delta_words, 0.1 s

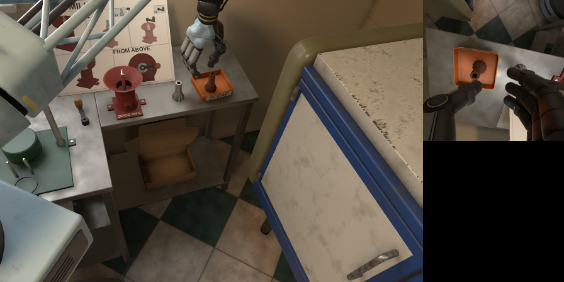R 51 745 890, 0 100 1, -88 0 -47, 43, tips 0 -33 176, 30 32 178, 0 33 178, -30 32 178. Base. Camera 879, 9 80 60, 99 -11 0

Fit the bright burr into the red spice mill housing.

R left 44 up 5 near 22 tipaway 0 close 1t500500500i500501500m500500500r500501500 B500500500
